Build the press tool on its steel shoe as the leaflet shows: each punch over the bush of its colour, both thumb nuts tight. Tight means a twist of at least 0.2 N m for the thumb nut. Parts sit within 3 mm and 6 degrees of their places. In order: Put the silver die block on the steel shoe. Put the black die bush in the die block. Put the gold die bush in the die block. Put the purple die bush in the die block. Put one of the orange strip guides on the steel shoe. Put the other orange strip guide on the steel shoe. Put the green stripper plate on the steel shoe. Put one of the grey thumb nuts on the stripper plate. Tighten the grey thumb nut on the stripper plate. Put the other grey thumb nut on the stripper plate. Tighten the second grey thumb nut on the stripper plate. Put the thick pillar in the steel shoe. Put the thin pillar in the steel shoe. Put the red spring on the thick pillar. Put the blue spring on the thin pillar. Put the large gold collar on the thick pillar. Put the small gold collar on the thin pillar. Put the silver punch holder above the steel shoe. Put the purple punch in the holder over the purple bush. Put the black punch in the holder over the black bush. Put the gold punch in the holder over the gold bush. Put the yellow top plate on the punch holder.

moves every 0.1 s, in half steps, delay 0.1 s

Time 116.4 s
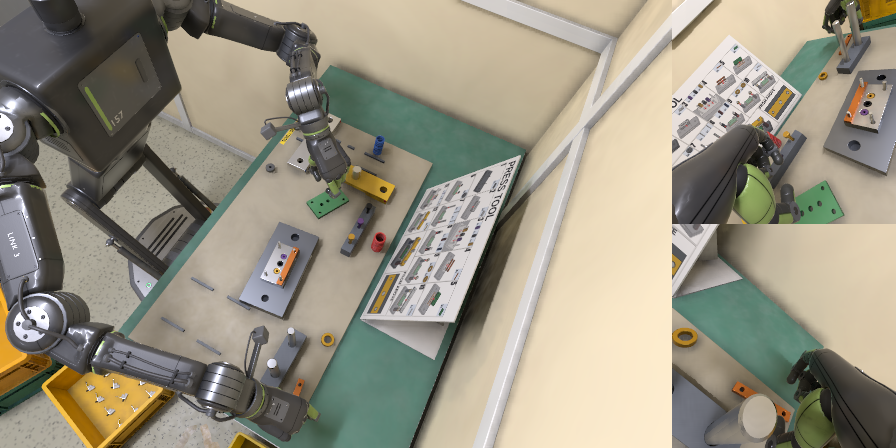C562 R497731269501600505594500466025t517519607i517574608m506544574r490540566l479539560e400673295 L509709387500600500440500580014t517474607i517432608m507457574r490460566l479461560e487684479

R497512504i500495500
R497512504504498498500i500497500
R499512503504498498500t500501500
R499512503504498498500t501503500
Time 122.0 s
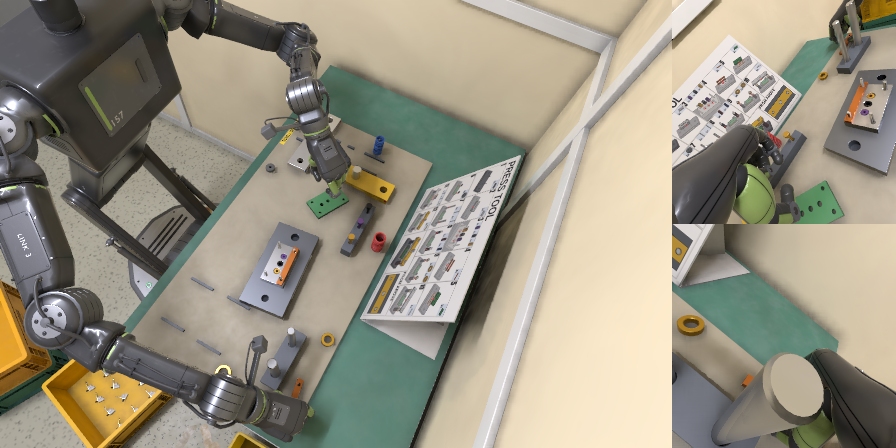C562 R497740269503599510595500468003t517533607i518557608m506545562r490542556l478542551e403678298 L510709387500600500440500580014t517474607i517432608m507457574r490460566l479461560e487684479

R499486503
R499490503
hold
hold
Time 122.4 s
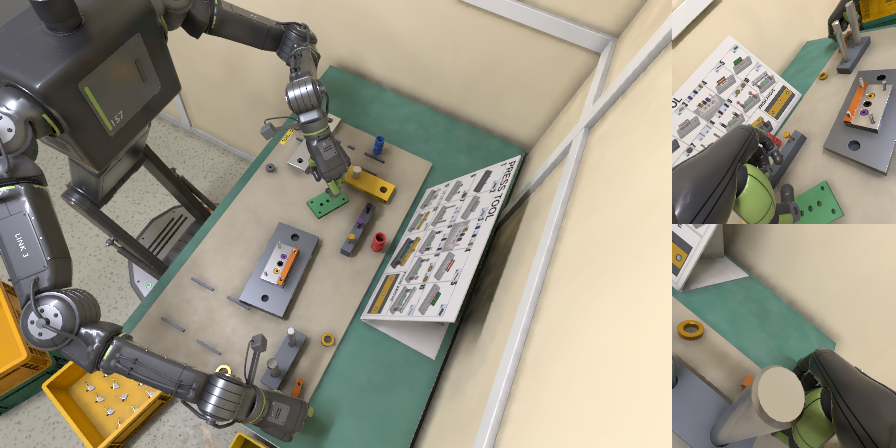C562 R497738270503599510595500468003t517533607i518557608m506545562r490542556l478542551e402677297 L509709387500600500440500580014t517474607i517432608m507457574r490460566l479461560e487684479

hold
R497492504
R499486503
R498480501
R498476501
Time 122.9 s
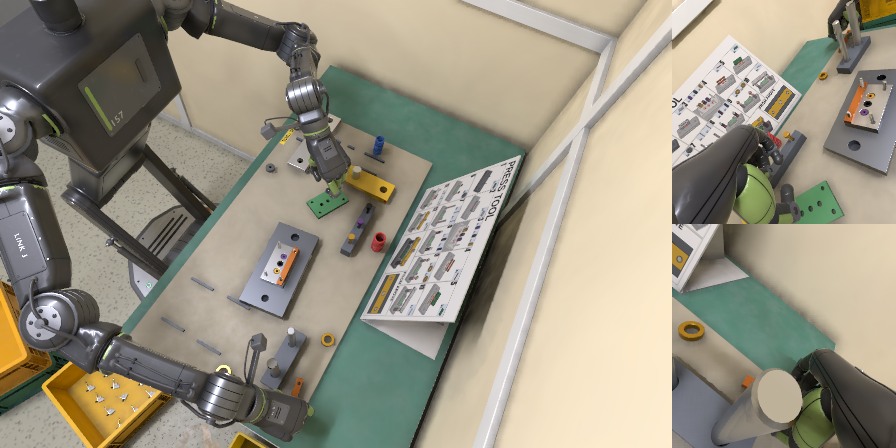C562 R497737270503599510595500468003t517533607i518557608m506545562r490542556l478542551e402676297 L509709387500600500440500580014t517474607i517432608m507457574r490460566l479461560e487684479

R499474503
R497474504
R496474502
R496474502
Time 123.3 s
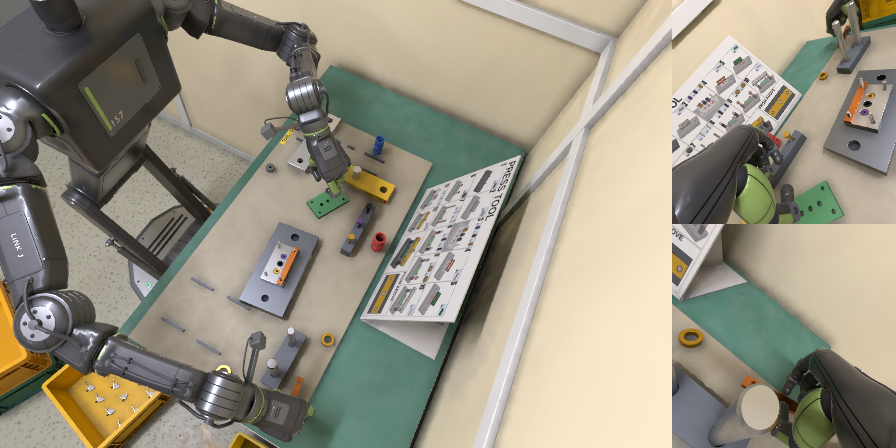C562 R497732270503599510595500468003t517533607i518557608m506545562r490542556l478542551e401675296 L509709387500600500440500580014t517474607i517432608m507457574r490460566l479461560e487684479

R499474503
R499476503
R498480501
R498484501
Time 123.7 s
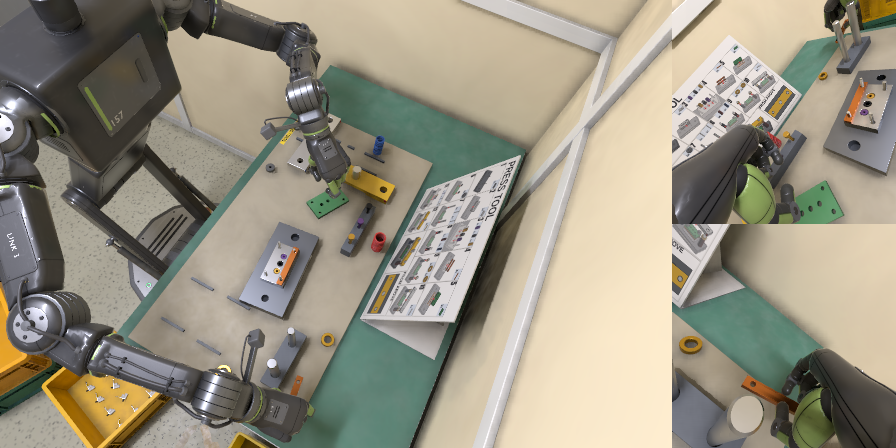C562 R497728269503599510595500468003t517533607i518557608m506545562r490542556l478542551e400673295 L509709387500600500440500580014t517474607i517432608m507457574r490460566l479461560e487684479

R499488503
hold
hold
hold
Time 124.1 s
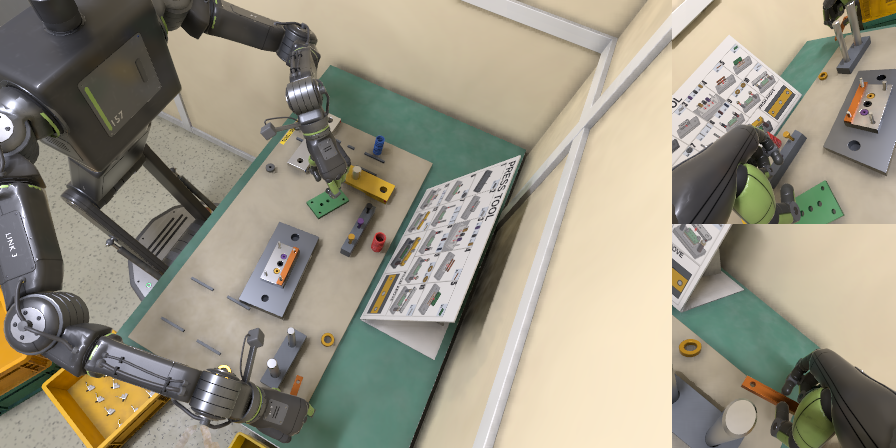C562 R497726269503599510595500468003t517533607i518557608m506545562r490542556l478542551e400672294 L509709387500600500440500580014t517474607i517432608m507457574r490460566l479461560e487684479

R497488504e503490496
R497476504
R496464502
R498456501
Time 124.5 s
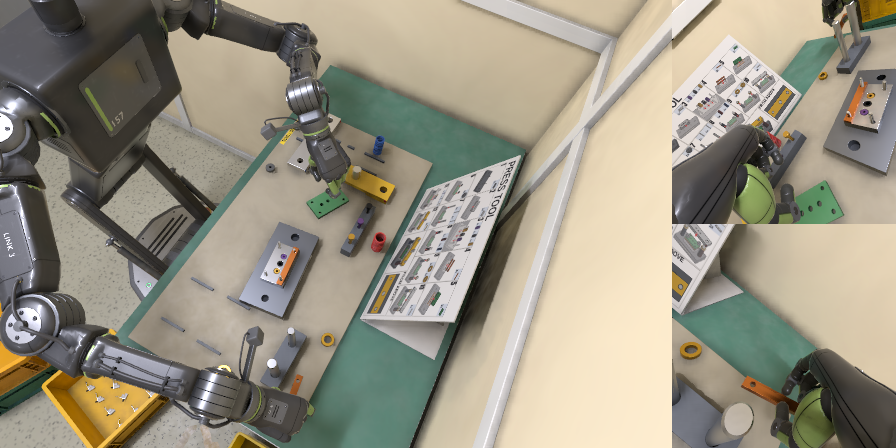C562 R497723269503599510595500468003t517533607i518557608m506545562r490542556l478542551e399671293 L509709387500600500440500580014t517474607i517432608m507457574r490460566l479461560e488685479

R499452503
R501450502
R499452503
R497452504
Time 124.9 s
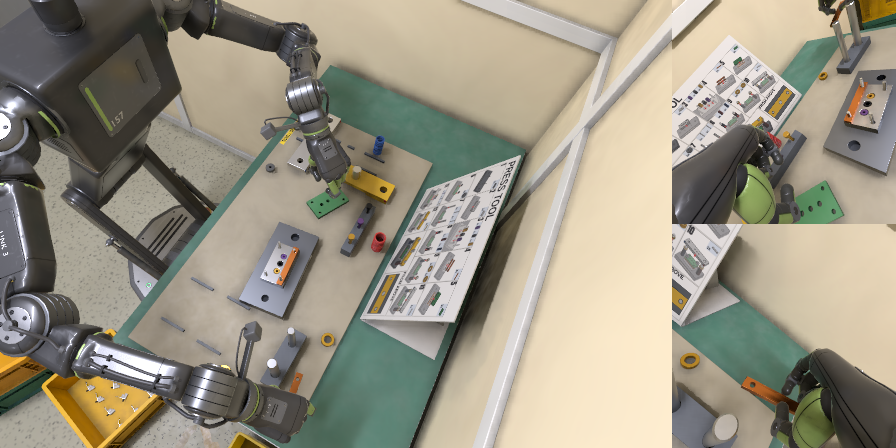C562 R497713269503599510595500468003t517533607i518557608m506545562r490542556l478542551e399667292 L509709387500600500440500580014t517474607i517432608m507457574r490460566l479461560e488685479

R495450507
R492448511
R487460515
R485476519
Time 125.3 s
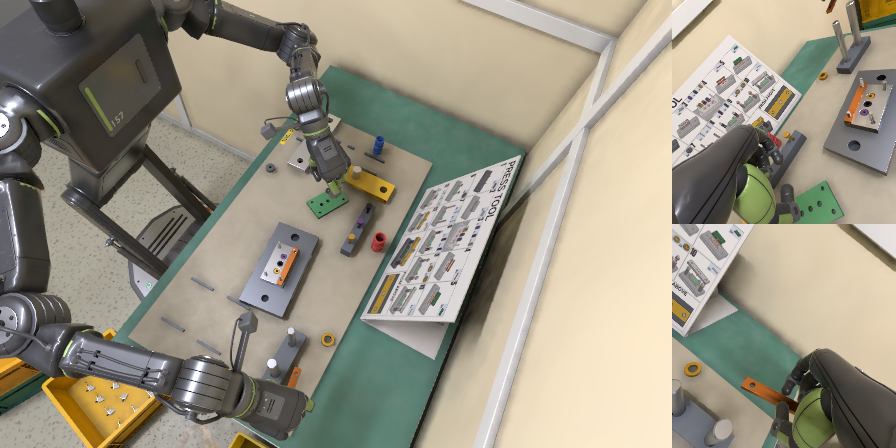C562 R496703270504599510595500468003t517533607i518557608m506545562r490542556l478542551e398663291 L509709387500600500440500580014t517474607i517432608m507457574r490460566l479461560e488685479

R484486521
R485492528
R483494533
R481496538
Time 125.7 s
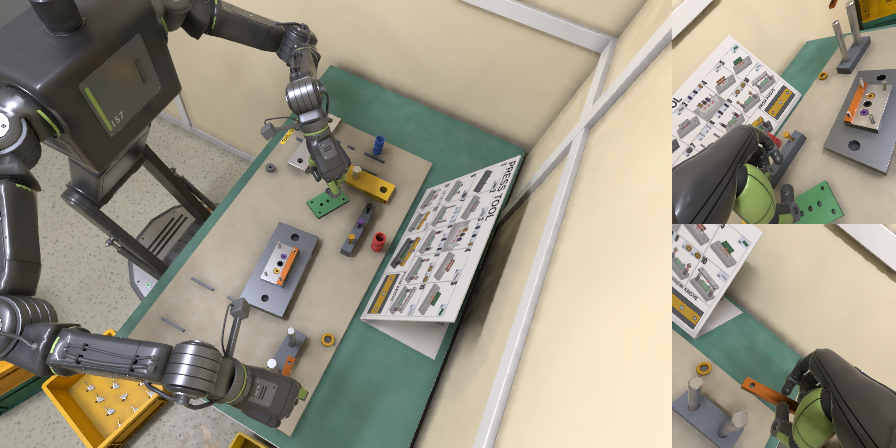C562 R493701275504599510595500468003t517533607i518557608m506545562r490542556l478542551e394663289 L509709387500600500440500580014t517474607i517432608m507457574r490460566l479461560e488685479

R482496545e481496494
R482498549e484496495
R483496551e486500498
R483498551e488502499
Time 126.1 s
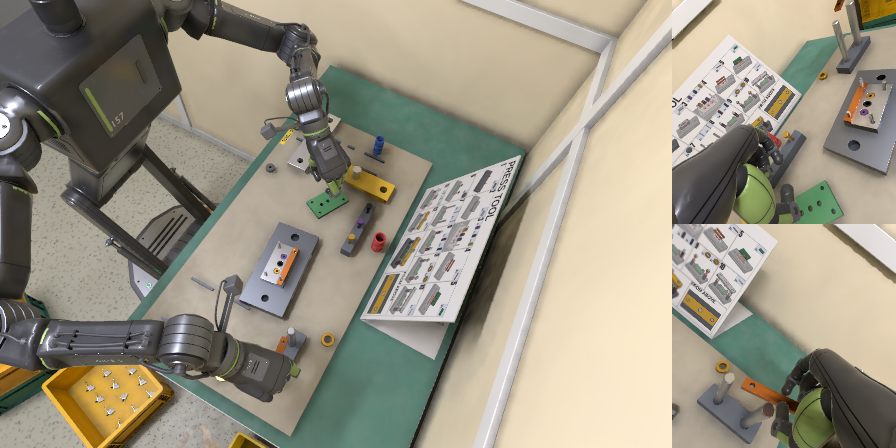C562 R489701285504599510595500468003t517533607i518557608m506545562r490542556l478542551e389662288 L509709387500600500440500580014t517474607i517432608m507457574r490460566l479461560e488685479

R485498550e490500498
R485500552
R488496553
R487496551
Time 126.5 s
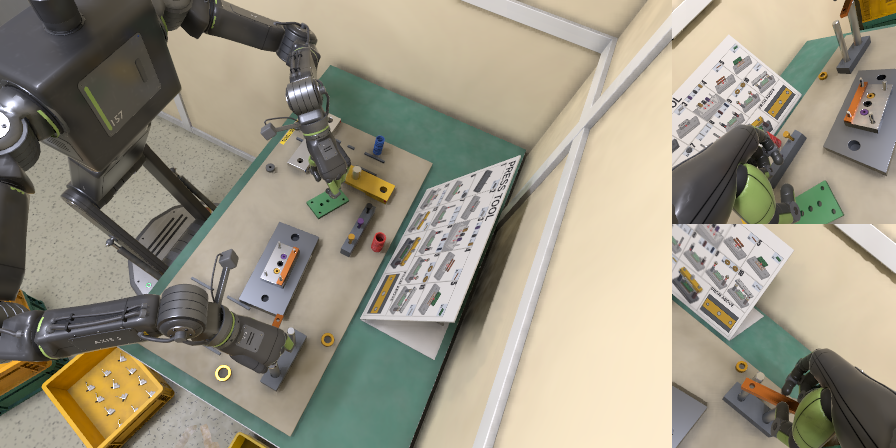C562 R486701296504599510595500468003t517533607i518557608m506545562r490542556l478542551e386662287 L509709387500600500440500580014t517474607i517432608m507457574r490460566l479461560e487684479

R487496546
R489498546503502501500
R491502545
R493502546503500501500
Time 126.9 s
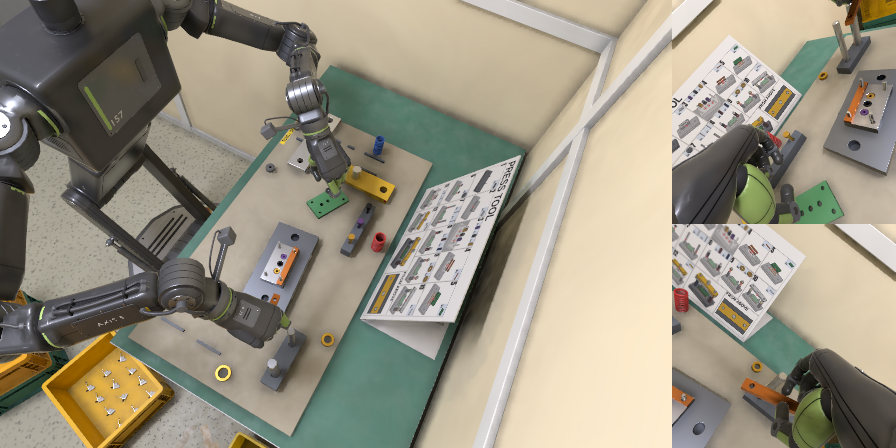C562 R484701306503599511594500467003t517533607i518557608m506545562r490542556l478542551e385663287 L509709387500600500440500580014t517474607i517432608m507457574r490460566l479461560e487684479

R493502546503500501500
R492504546503502501500
R493508548503502501500
R494510547503502501500
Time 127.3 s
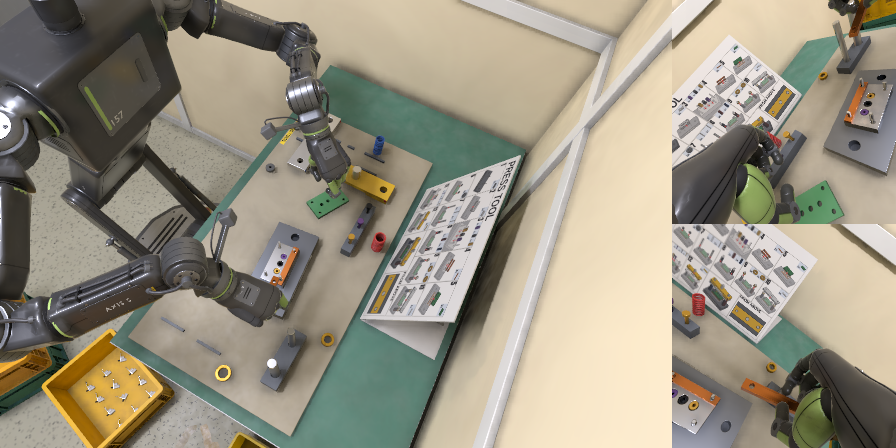C562 R483702316503599512594501466003t517533607i518557608m506545562r490542556l478542551e387665288 L510709387500600500440500580014t517474607i517432608m507457574r490460566l479461560e487684479

R496510546
R494512547
R493512546503502501500
R495512545
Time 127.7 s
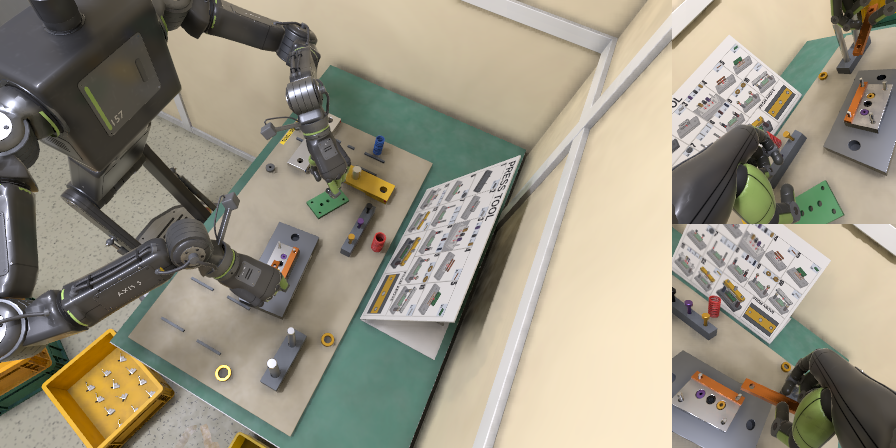C562 R482705326503599514594502466003t517533607i518557608m506545562r490542556l478542551e390667289 L510709387500600500440500580014t517474607i517432608m507457574r490460566l479461560e487684479

R496514542503502501500e520508508
R498516541e520508508
R497516539502502499500
R496518538
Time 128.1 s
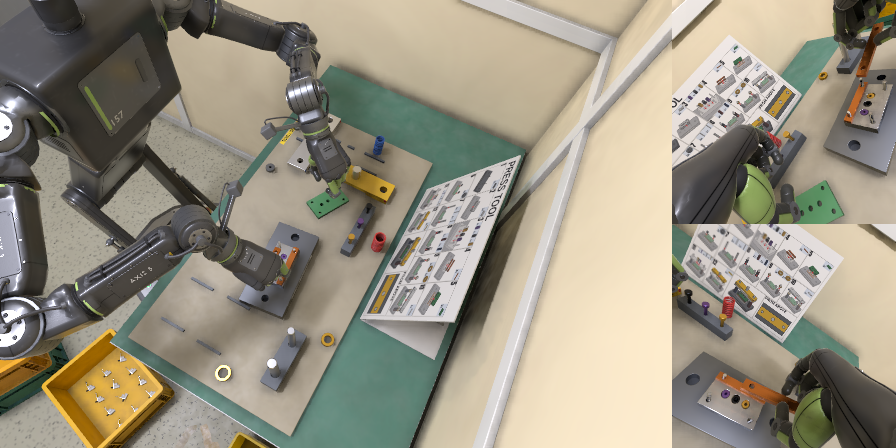C562 R481709335502599516593503464003t517533607i518557608m506545562r490542556l478542551e394670291 L509709387500600500440500580014t517474607i517432608m507457574r490460566l479461560e487684479

R497520535
R498522532501500502500
R497528530
R497532526
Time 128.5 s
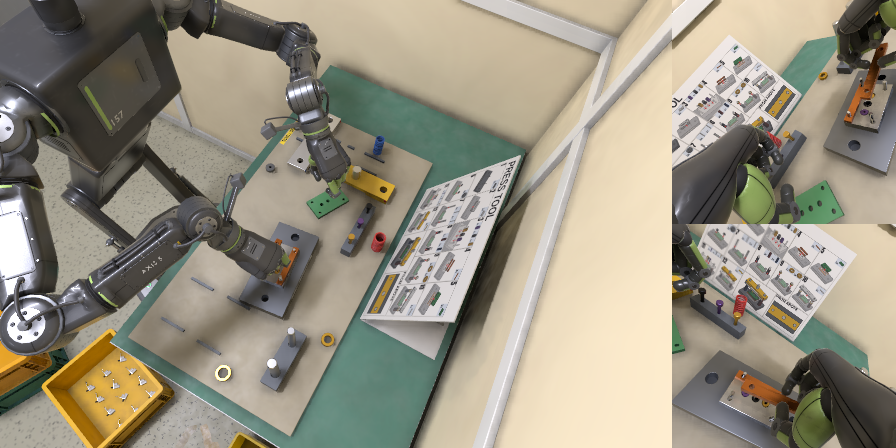C562 R481714342502599516593504464003t517533607i518557608m506545562r490542556l478542551e397673294 L509709387500600500440500580014t517474607i517432608m507457574r490460566l479461560e487684479

R498526523
R497518517
R497510508
hold
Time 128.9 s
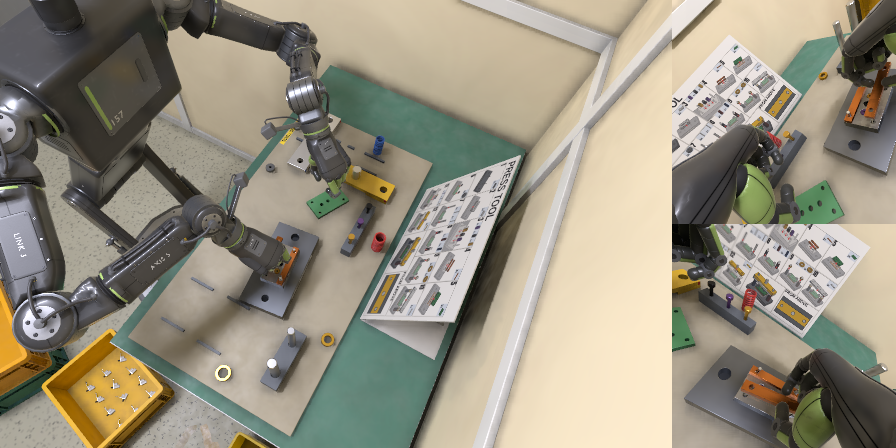C562 R481720346502599516593504464003t517533607i518557608m506545562r490542556l478542551e399677296 L510709387500600500440500580014t517474607i517432608m507457574r490460566l479461560e487684479

R498498501
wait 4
R497498499
hold
hold
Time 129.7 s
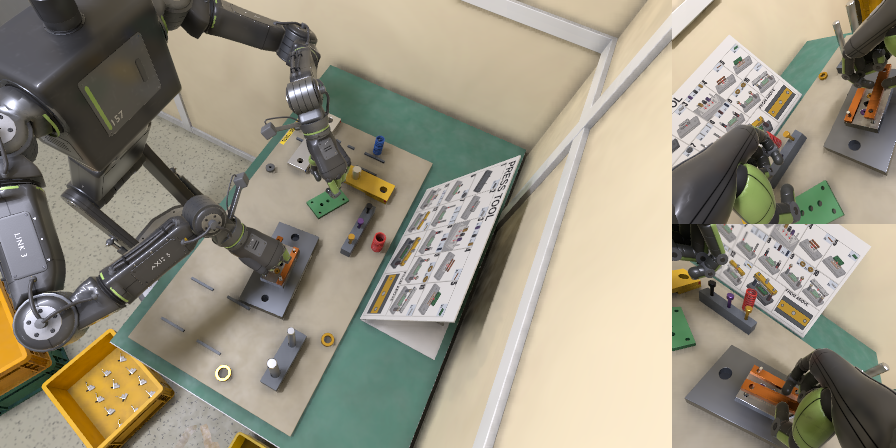C562 R481720346502599516593504464003t517533607i518557608m506545562r490542556l478542551e399678296 L510709387500600500440500580014t517474607i517432608m507457574r490460566l479461560e487684479

hold
R500498500
R500500500
hold
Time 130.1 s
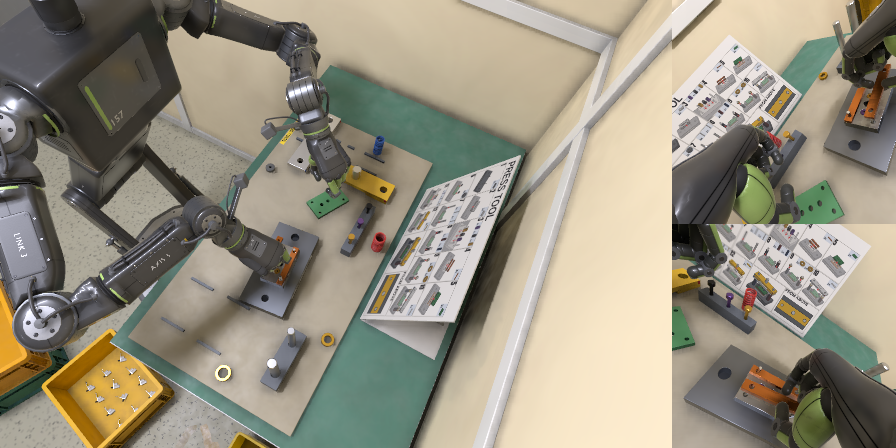C562 R481721346502599516593504464003t517533607i518557608m506545562r490542556l478542551e399678296 L510709387500600500440500580014t517474607i517432608m507457574r490460566l479461560e487684479

R500500500
R501500502
R501500502
hold
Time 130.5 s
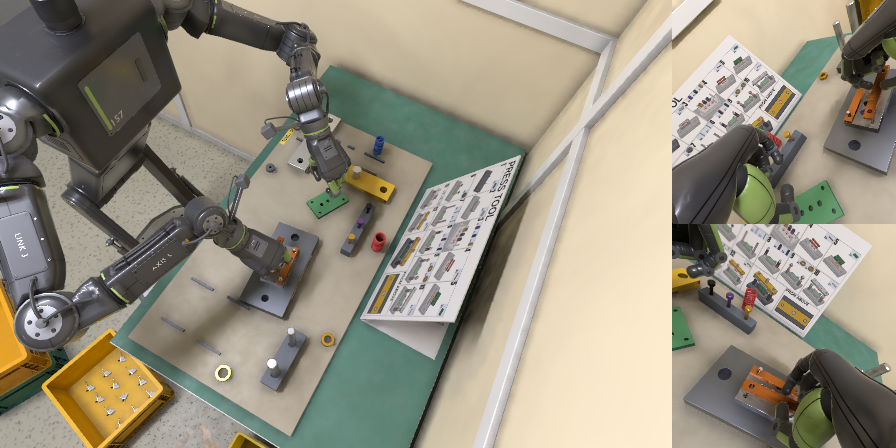C562 R482721346502599517593504464003t517533607i518557608m506545562r490542556l478542551e399678296 L510709387500600500440500580014t517474607i517432608m507457574r490460566l479461560e487684479

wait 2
R498498501
R498500501
R498502501
R497504499
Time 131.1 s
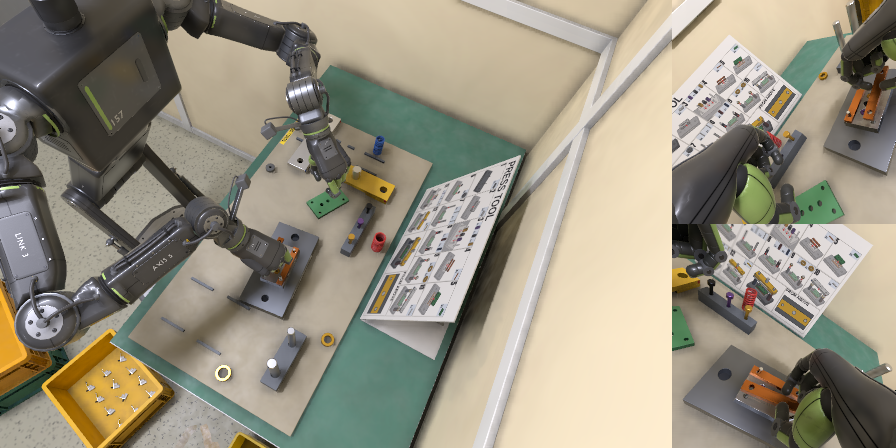C562 R482721346502599516593504464003t517533607i518557608m506545562r490542556l478542551e399678296 L510709387500600500440500580014t517474607i517432608m507457574r490460566l479461560e487684479

R497504499
R498504501t502510495i502490493r500501500
R498502501
R498502501
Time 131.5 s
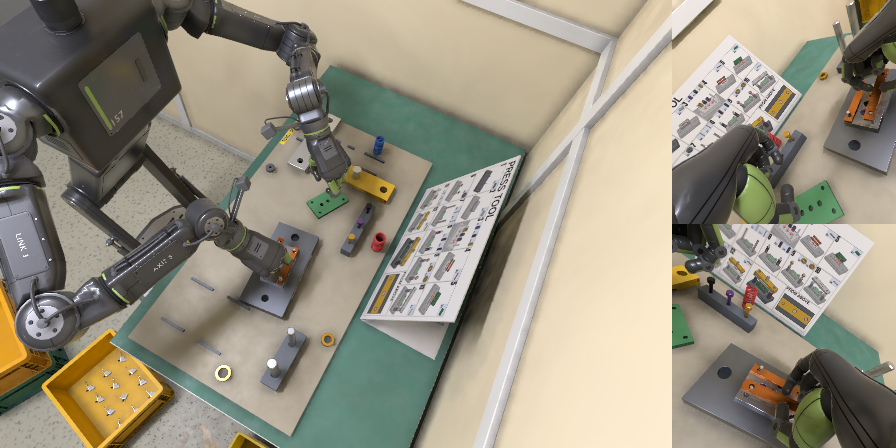C562 R482723346502599516593504464003t517533607i518557608m506545562r490542556l478542551e399679297 L510709387500600500440500580014t517474607i517432608m507457574r490460566l479461560e487684479

R498502501
R498502501
Ri502492496
hold
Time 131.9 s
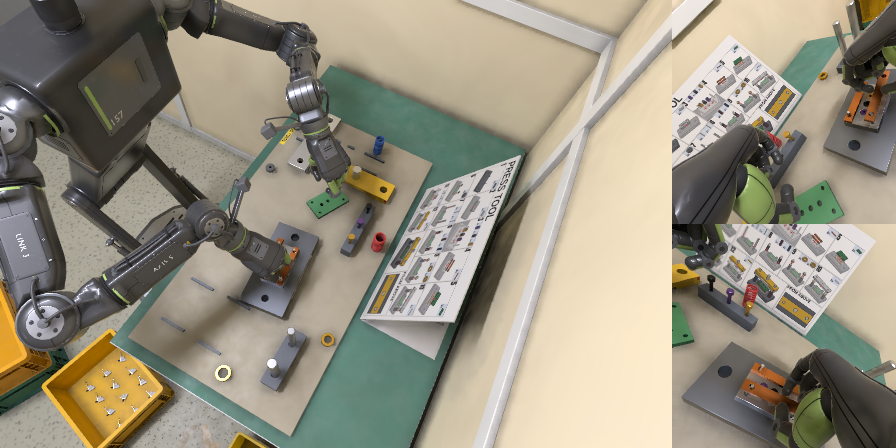C562 R482724346502599516593504464003t517533608i519556607m506545562r490543556l478542551e399679297 L509709387500600500440500580014t517474607i517432608m507457574r490460566l479461560e487684479

hold
Rt501510494i500493496
R498498501501500502500t501509495i500494497
R500498500502500504500t502508495
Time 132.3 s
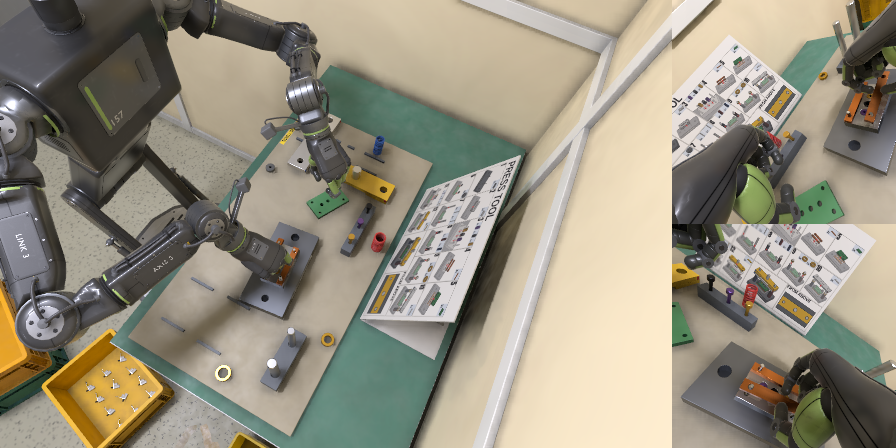C562 R482724346502599516593504464003t517532608i519556607m506545562r490543556l478542551e398679297 L510709387500600500440500580014t517474607i517432608m507457574r490460566l479461560e487684479

R500498500503502505500i501495497
R500498500503502505500i501495498
R500498500501500506500t502507496
R498498501501500506500
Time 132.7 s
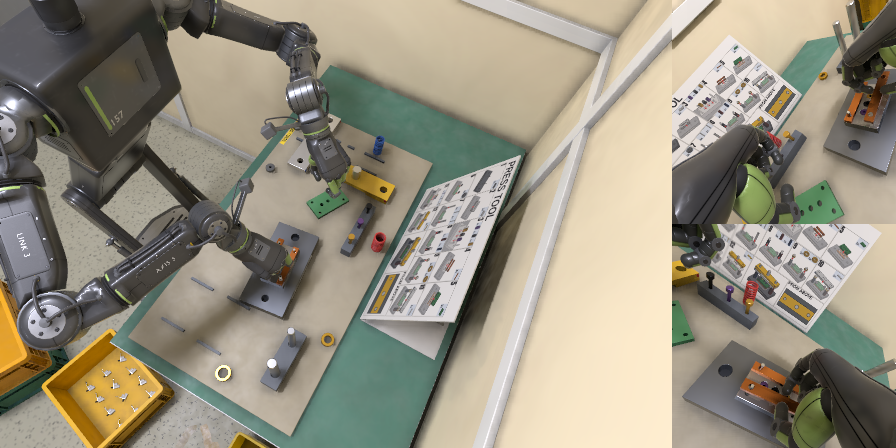C562 R482724346498598518593508463003t518533607i519557607m506545562r490543556l478542551e399679297 L510709387500600500440500580014t517474607i517432608m507457574r490460566l479461560e487684479

R498500501503500505500
R498500501503500505500
R498498501503500505500
R498498501502500504500
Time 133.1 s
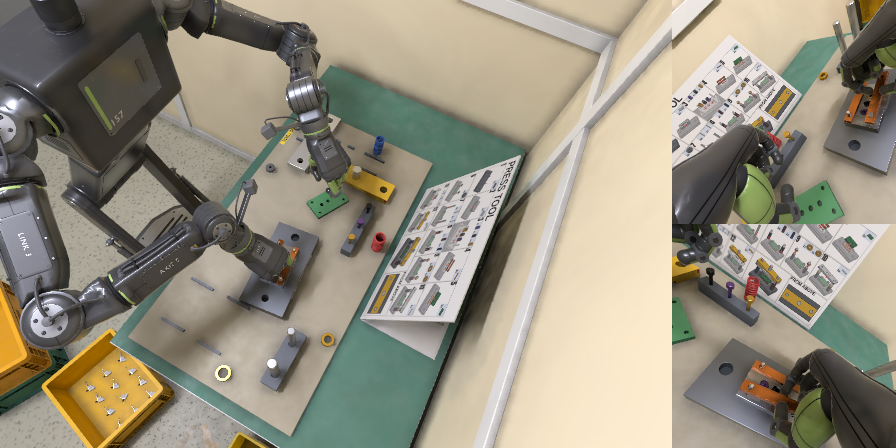C562 R482725346494598520592513463003t518533607i519557608m506545562r490543556l478542551e401679297 L510709387500600500440500580014t517474607i517432608m507457574r490460566l479461560e487684479

R497498499502500504500
hold
R500496500
hold
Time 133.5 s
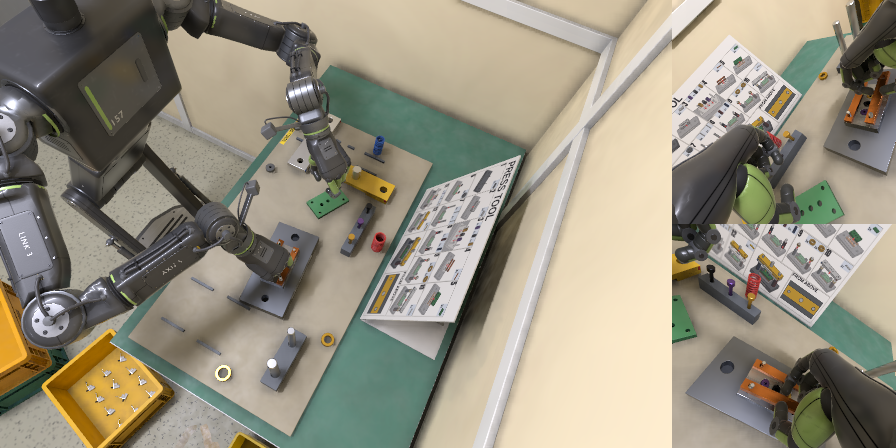C562 R481725346491597521592516464003t519533607i519557608m506545562r490543556l478542551e401678297 L510709387500600500440500580014t517474607i517432608m507457574r490460566l479461560e487684479

hold
hold
R498498501499500498500
Re498494496
